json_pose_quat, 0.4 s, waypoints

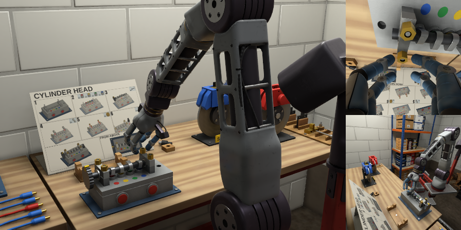R 530 -458 141, 27 -41 -87, 83 56 0, 28, tips 19 -22 146, 18 22 146, -18 21 147, -18 -22 147. Base. Camera 550 650 591, -11 -95 -30, -99 12 -1
{"arm": {"position": [0.530, -0.458, 0.141], "rotation": [0.224, 0.452, 0.855, -0.121], "gripper": 0.028, "thumb": [0.019, -0.022, 0.146], "index": [0.018, 0.022, 0.146], "middle": [-0.018, 0.021, 0.147], "ring": [-0.018, -0.022, 0.147]}, "base": [0.000, 0.000, 0.000]}

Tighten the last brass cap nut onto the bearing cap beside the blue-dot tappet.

{"arm": {"position": [0.529, -0.457, 0.141], "rotation": [0.226, 0.436, 0.863, -0.117], "gripper": 0.027, "thumb": [0.019, -0.021, 0.146], "index": [0.018, 0.021, 0.146], "middle": [-0.018, 0.020, 0.147], "ring": [-0.018, -0.021, 0.147]}}
